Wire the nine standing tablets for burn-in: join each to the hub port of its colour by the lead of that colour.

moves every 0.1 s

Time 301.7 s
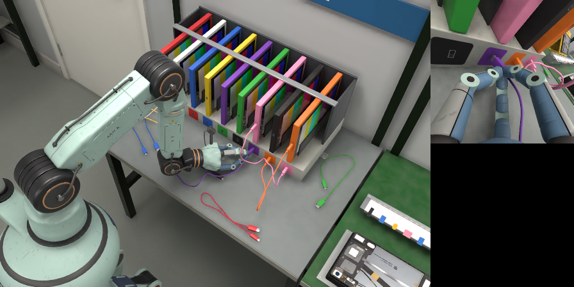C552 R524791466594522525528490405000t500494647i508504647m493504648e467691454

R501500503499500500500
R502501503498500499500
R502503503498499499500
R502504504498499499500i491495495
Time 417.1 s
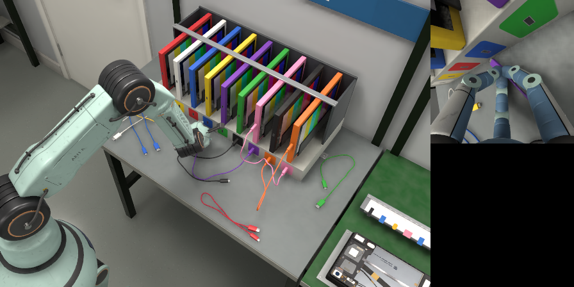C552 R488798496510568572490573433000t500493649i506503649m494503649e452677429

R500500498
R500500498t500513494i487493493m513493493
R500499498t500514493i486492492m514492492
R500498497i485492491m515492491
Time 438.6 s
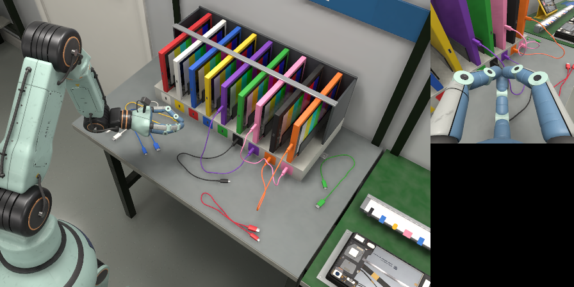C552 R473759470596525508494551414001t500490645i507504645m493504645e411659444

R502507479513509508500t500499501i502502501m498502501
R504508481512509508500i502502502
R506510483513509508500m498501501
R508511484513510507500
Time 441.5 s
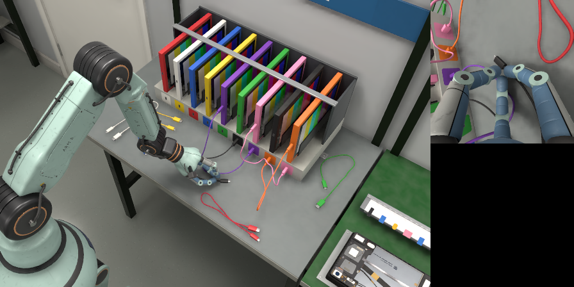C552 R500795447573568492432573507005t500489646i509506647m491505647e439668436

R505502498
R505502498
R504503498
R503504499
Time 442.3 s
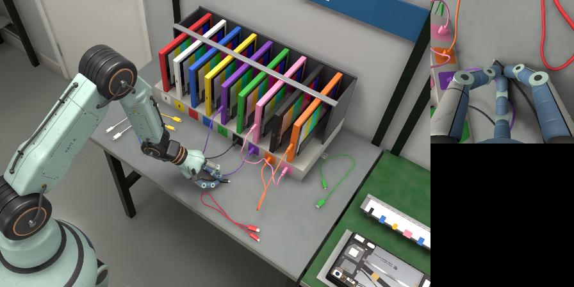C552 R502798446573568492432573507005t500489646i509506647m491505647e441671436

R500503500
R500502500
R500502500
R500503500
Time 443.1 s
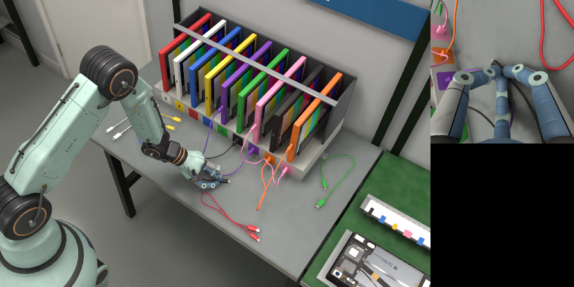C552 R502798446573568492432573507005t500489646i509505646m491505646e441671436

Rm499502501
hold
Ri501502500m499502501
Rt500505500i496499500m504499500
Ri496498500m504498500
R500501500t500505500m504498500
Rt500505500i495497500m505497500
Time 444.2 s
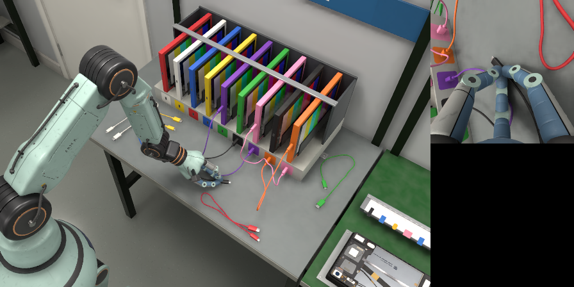C552 R502798446573568492433573507000t500493649i507503648m493503648e441671436

R501503500t500514493i485492491m515492491
Rt500515493i484492491m516492491
Rm516492491
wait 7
R501499500
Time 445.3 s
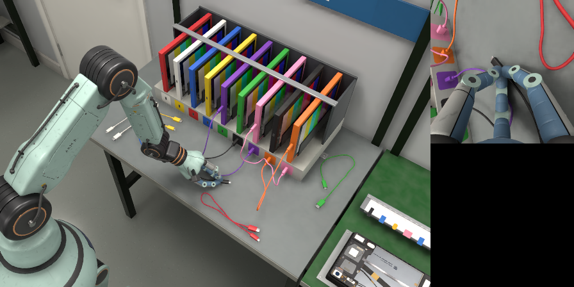C552 R502798446573568492433574507000t500493649i506503648m494502648e441672436

R501497500
R500492499
R500487500
R500483500t500513493
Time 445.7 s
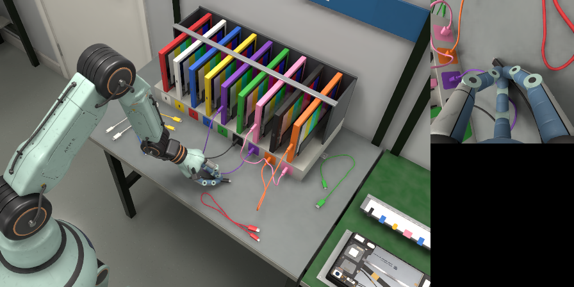C552 R502795446573568492433573507000t500494648i506504648m494504649e440669435

R500482500
R500488500
hold
hold
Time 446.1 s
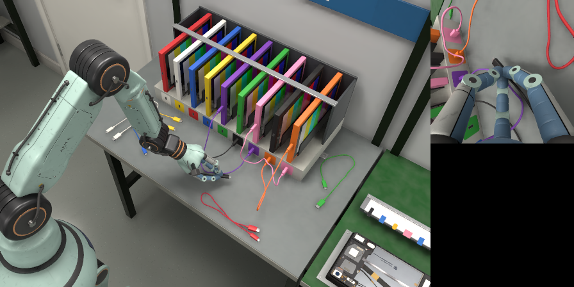C552 R502790446573568492432573507000t500494648i506504648m494504649e438665433

hold
hold
hold
hold
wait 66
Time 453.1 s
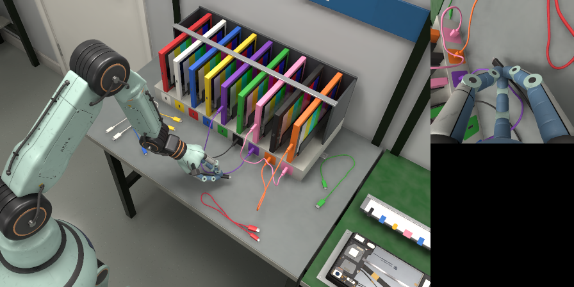C552 R502790446573568492432573507000t500494648i506504648m494504649e438665433

R501497499498498500500
R502494499495496499500
R504491498492494498500
R505488497490492497500
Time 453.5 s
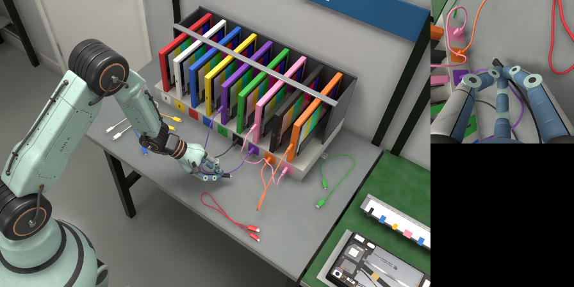C552 R503788446574566491433575499000t500494648i506504648m494504649e438664432

R505486496488491497500
R505486497487491496500
R506487498487491496500
R506487498487491496500
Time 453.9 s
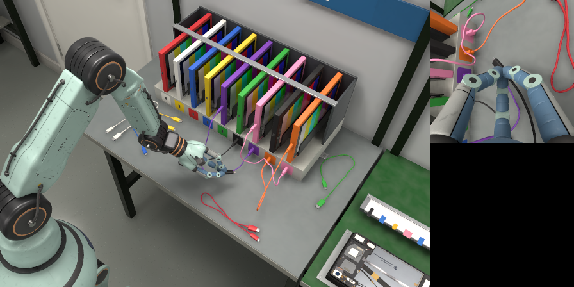C552 R506782444579561490439575476000t500494648i506504648m494504649e437661431

R506487497487491495500
R506488497488491495500
R506489498488492495500
R506490498487492494500
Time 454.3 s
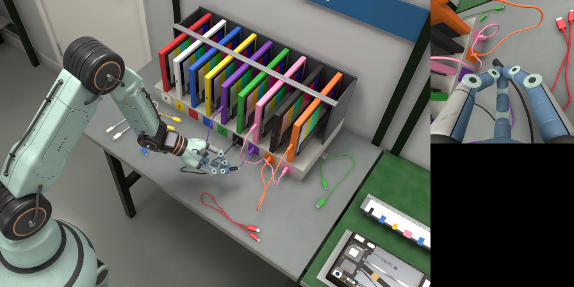C552 R508776443584553490449573454000t500494648i506504648m494504649e436660430

R506491498487492494500
R506491498488492494500
R507491498488492495500
R507492498488492494500
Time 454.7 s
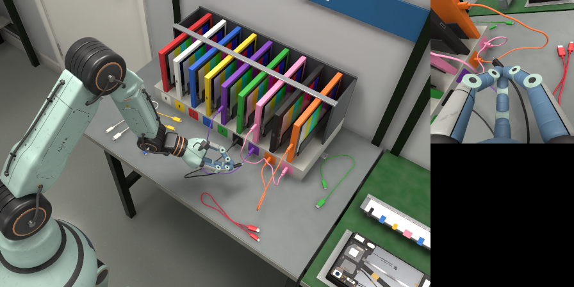C552 R511772442589544492462566435000t500494648i506504648m494504649e437661430

R507492498487492494500
R506493498487492494500
R505495498489493494500
R505497499491494495500
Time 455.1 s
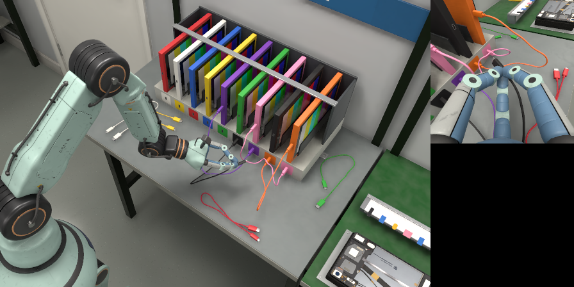C552 R514769442594535496476555420000t500494648i506504648m494504649e439663430

R504497499493495495500
R504496499493495495500
R504497499493495495500
R505497499492495495500
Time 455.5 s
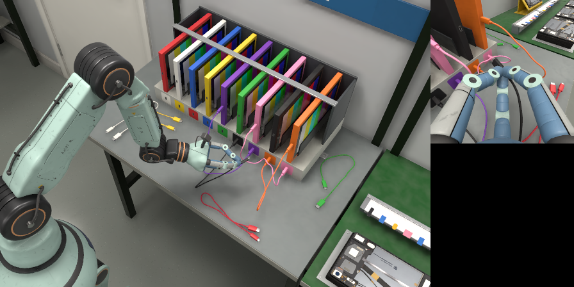C552 R516767441596528500486547413000t500494648i506504648m494504649e441665430

R505497499492495495500
R505497499492495495500
R505497499493495495500
R505497499493495495500
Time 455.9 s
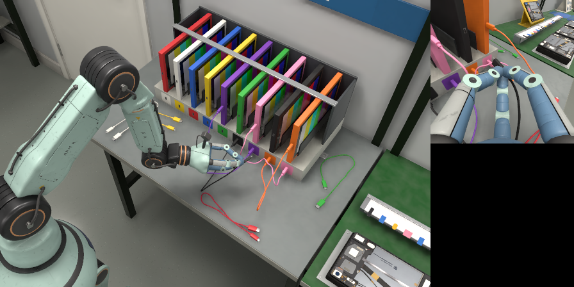C552 R518766441598521504496537407000t500494648i506504648m494504649e444667429

R505498500493495494500
R505497500493494493500
R508496500491493492500
R510496500489492490500
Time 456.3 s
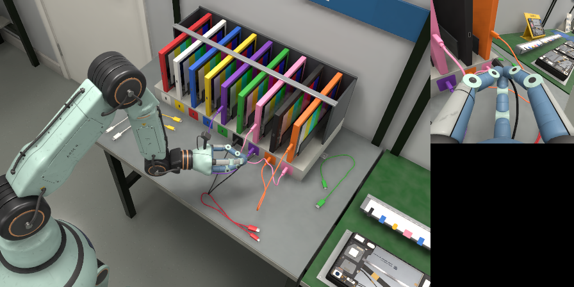C552 R521764441599512511507526404000t500494648i506504648m494504649e448671428

R511496502489492490500
R511497503490492490500
R511497505492493491500
R512498507493494493500
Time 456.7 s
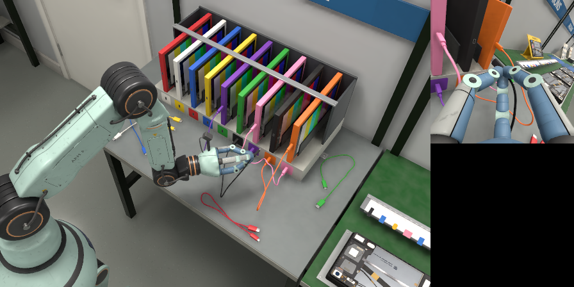C552 R526762443598500521521509403000t500494648i506504648m494504649e454676426

R512498509495496495500
R511500512498498497500
R514502518499499499500
R517504522
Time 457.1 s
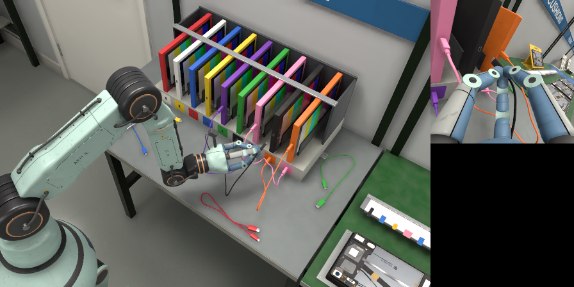C552 R532762449597496525525504403000t500494648i506504648m494504649e456679426

R514505519
R509503512
R504501505
hold
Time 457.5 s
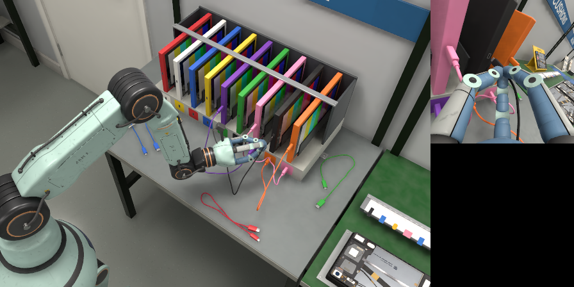C552 R536764455597496525525503403000t500494648i506504648m494504649e456682428

hold
hold
hold
hold
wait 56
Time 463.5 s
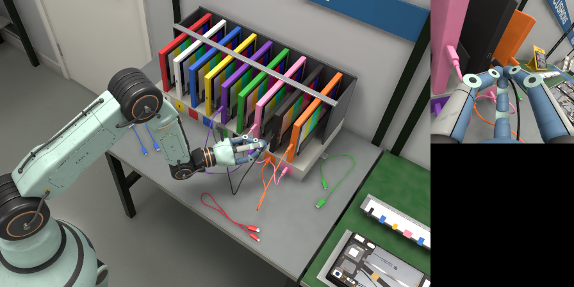C552 R536764455597497525526504403000t500494648i506504648m494504649e456682428

hold
hold
hold
hold
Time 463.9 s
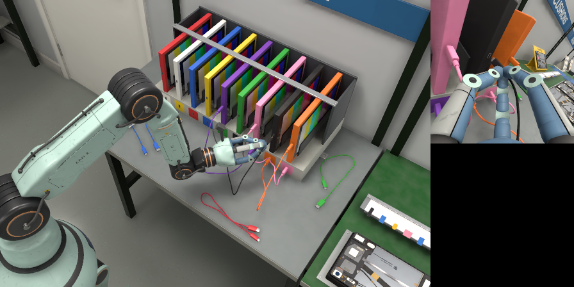C552 R536764455597497525526504403000t500494648i506504648m494504649e456682428

R500502501496501494500
R501503503492502489500
R501504503490503487500
R501503503491503488500
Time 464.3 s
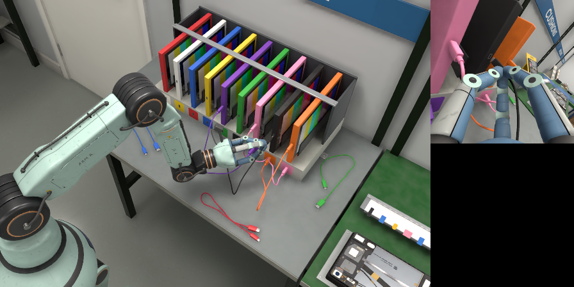C552 R536764455596486524523491403000t500494648i506504648m494504649e458688430

R500503502495502492500
R500501500498501497500
hold
hold
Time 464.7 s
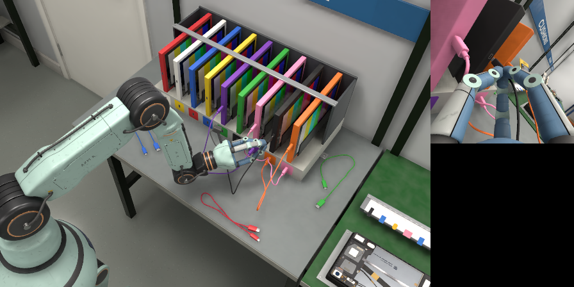C552 R536765456595481523520485403000t500494648i506504648m494504649e458692431

hold
R501501500498500498500
R500501500497500495500
R500501499496500494500
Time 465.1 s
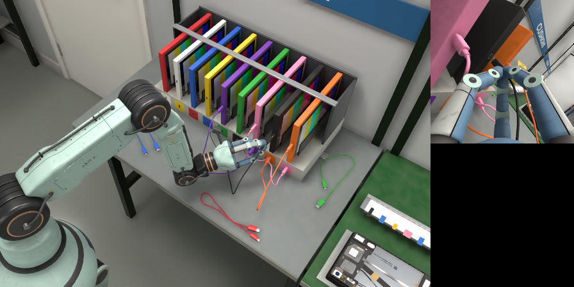C552 R536765456595477524520481404000t500494648i506504648m494504649e459694431

R500501499496500494500
hold
hold
hold
hold
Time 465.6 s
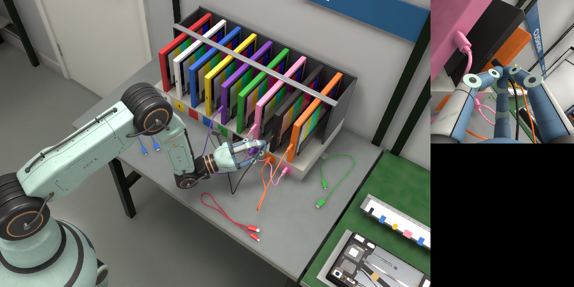C552 R536765455594474524519478404000t500494648i506504648m494504649e460696431

R500500502499499499500
R501500503499499498500
R501500503
R501500502
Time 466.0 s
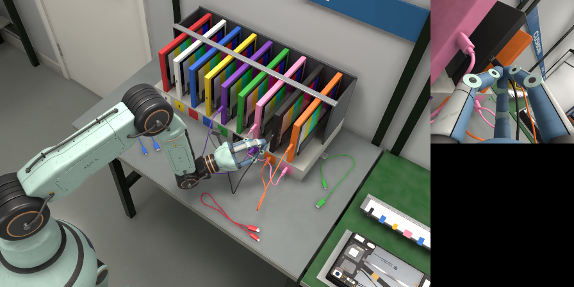C552 R537765457593473525519476405000t500494648i506504648m494504649e460697431

R502500502
R502500502
hold
R501500501
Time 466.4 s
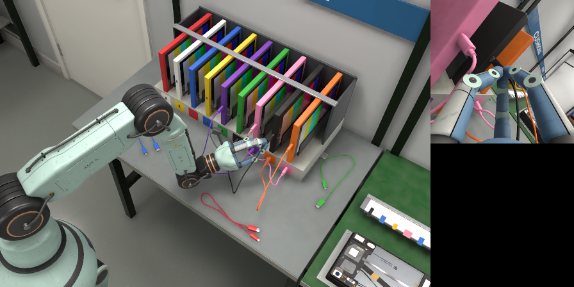C552 R537765457593473525519476405000t500494648i506504648m494504649e460697431

R503500501t500510495i489493493m511493493
R504500501
R503500502
R501499503502500503500i489493494
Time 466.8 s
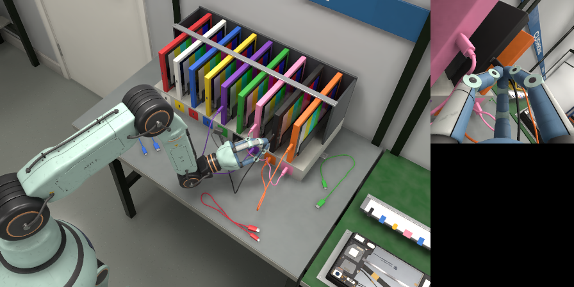C552 R538765457593473525519477405000t500494648i506504648m494504649e461698431

R501498504505500509500
R502497505507500513500
R502496505508500515500i489492493
R503496505508500516500
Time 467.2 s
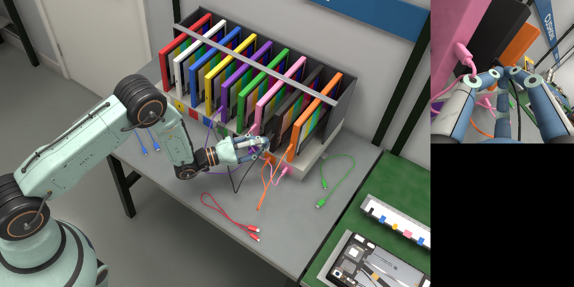C552 R538764458597489523522491403000t500495648i506505649m494505649e457690431

R504496505508501515500
R504496506506501511500
R505497506t500510494i488491492m513491492
R505497506t500509495i489492493m511491493
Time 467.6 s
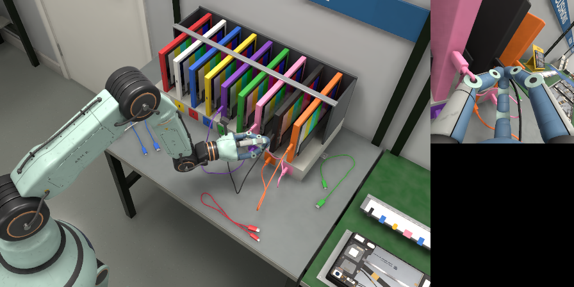C552 R539764459598499522522499402000t500496648i506506648m494506649e454682430

Rm511491493
Rt500508496
hold
hold
hold
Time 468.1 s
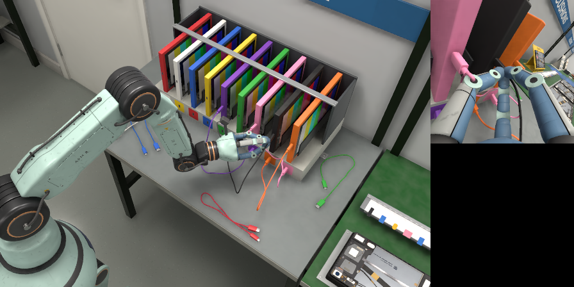C552 R539764459598499522522499402000t500496648i506506648m494506649e454682430

R504499506
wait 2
R503499505
R502499502
R500499500
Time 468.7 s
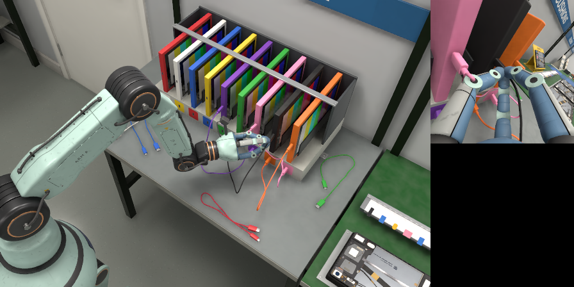C552 R539764459598499522522499402000t500496648i506506648m495506649e454682430

R499499499
R498499498
R498498498t500509495i488491493m512491493
R498498498t500510494i487491492m513491492
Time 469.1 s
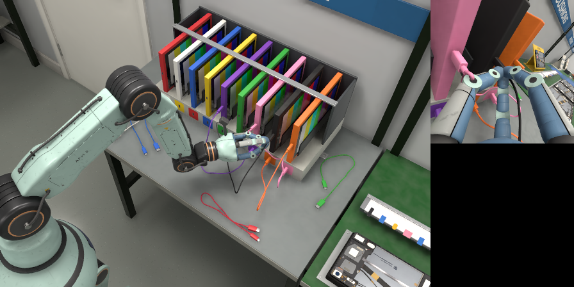C552 R538764458597499522522499403000t500495648i506505648m494505649e454682430

R499499498t500512493i486491491m514490491
Rt500513493i485491491m515490490
hold
hold
Ri485491490
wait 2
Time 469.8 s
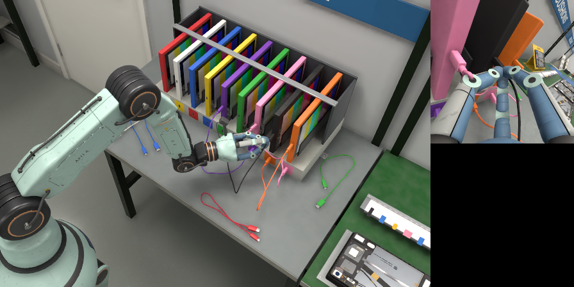C552 R538764458598499522522499402000t500494648i506504648m494504649e454681430

R498499499t500511494i488492492m513492492
R498499498t500502496i496497495m504497495
R496499497t500493498i505502498m495502498
R492499496t500491498i507504498m493504498
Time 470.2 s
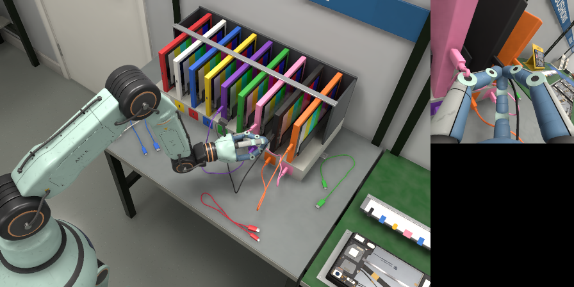C552 R537764457598500522522499402002t500491646i508504646m492504647e454681430

R487498496t500491499i507504499m493504499
R481498494t500493500i505503500
R476493492t500495501i502502501
R473486489t500498501
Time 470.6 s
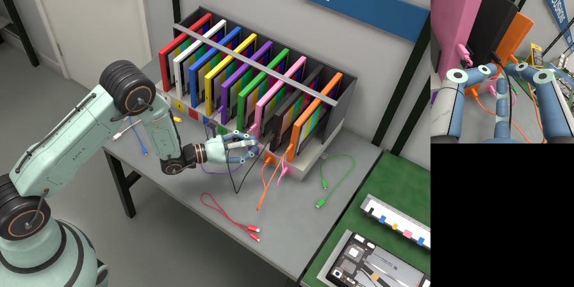C552 R528761454598500522522500402016t500482646i513508646m486508646e452678430

R479486490t500501500
R490493495500500500500t500503500
hold
hold
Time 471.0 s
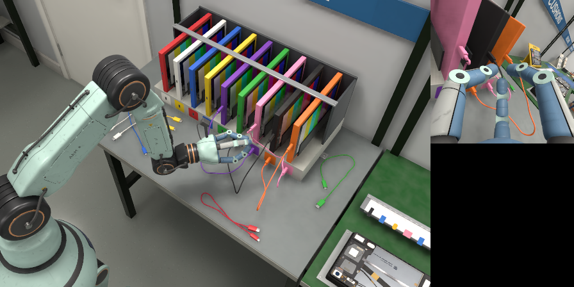C552 R524759452598500522522500402015t500485647i513508647m486508646e449673430

R500499500t500499500i501500500m499501501
R499494499t500491500i508504500m493504501
R499489498m493504500
R500488497497499502500
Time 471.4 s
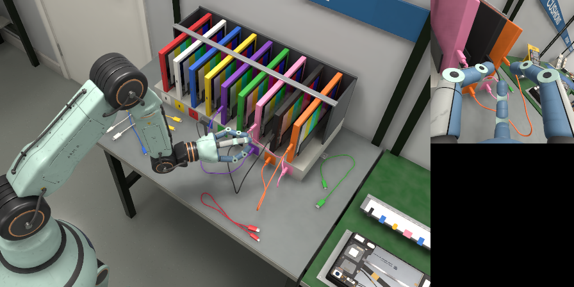C552 R524756452597500522522499403029t500477647i519511647m481511647e448671429

R501489496493498504500m497502500
R501488494489497506500
R502485494486496507500
R502486495484495508500
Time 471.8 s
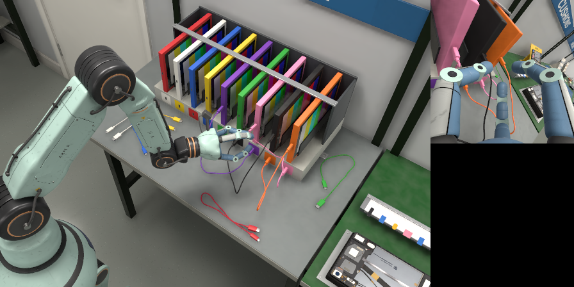C552 R524750449596513526528485405032t500476647i521512647m479512647e444660422

R503488495484495509500
R504490496484494509500
R504492496484493508500
R504494496484493508500
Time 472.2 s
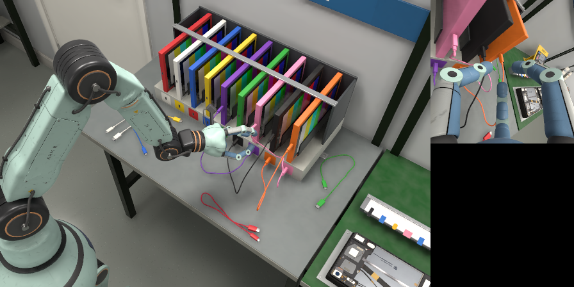C552 R526747448590531529539466414032t500476647i521512647m479512647e437650413

R505495496485493509500
R505496497485493509500
R504497496485493508500
R503498496485492508500
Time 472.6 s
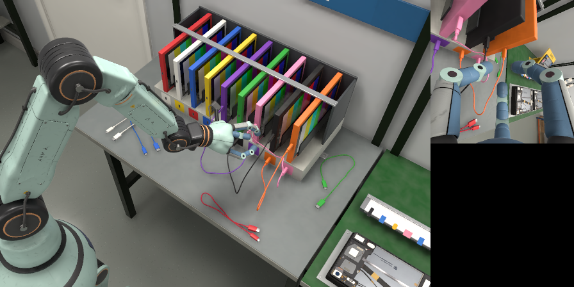C552 R527746446582549529553454429032t500476647i521512647m479512647e433644408

R504498496485492509500
R503499496485492509500
R503499496486491509500
R503500496486490509500
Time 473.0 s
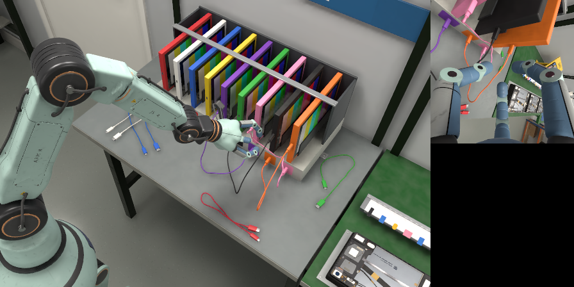C552 R528746444571565527568448448032t500476647i521512647m479512647e430641404

R502499497487490509500
R501499499491493506500
R501499499494495504500
R501500498495496503500
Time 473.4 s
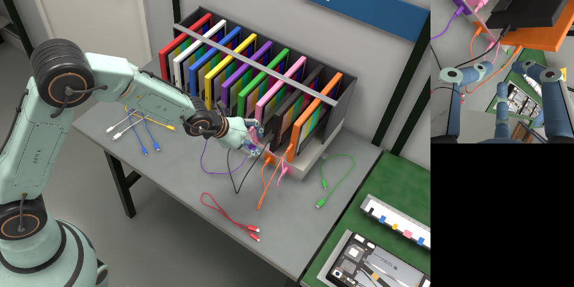C552 R529746443562574525577448462032t500476647i521512647m479512647e430641403

R501500499496496503500
R500500500497496503500
R500500500496494504500
R500500499493491505500
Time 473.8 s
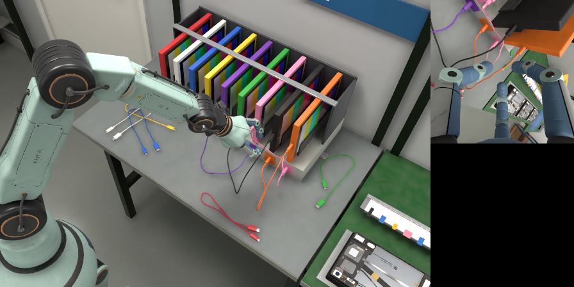C552 R528746443556579524582450472032t500476647i521512647m479512647e431641403

R501499498491488507500
R502499498490486507500
R502499499490486507500
R501499499490486507500
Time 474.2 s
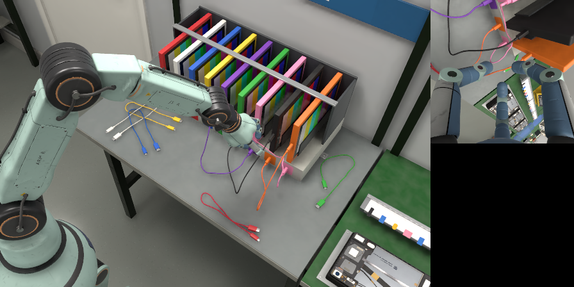C552 R529746442543588522590457496032t500476647i521512647m479512647e434643403

R500499499490485507500
R500500499491485507500
R501500499492485507500
R500499499492485508500
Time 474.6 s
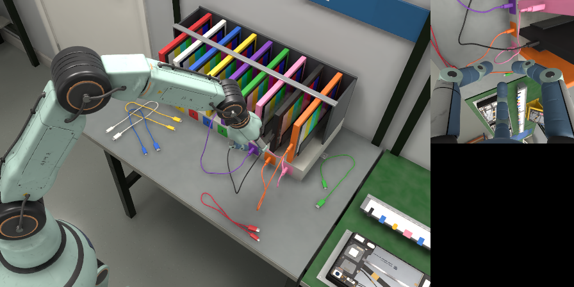C552 R528746442528594518592468523032t500476647i521512647m479512647e438646403

R500499499492485508500
R500499498491484507500
R500499498492485507500
R499499498492485507500
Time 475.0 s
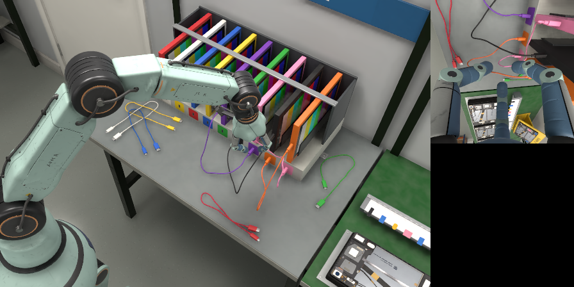C552 R528746441514598511587482547032t500476647i521512647m479512647e443650405

R499499498492485507500
R499499498492484508500
R500499498493486507500
R500499498495489505500
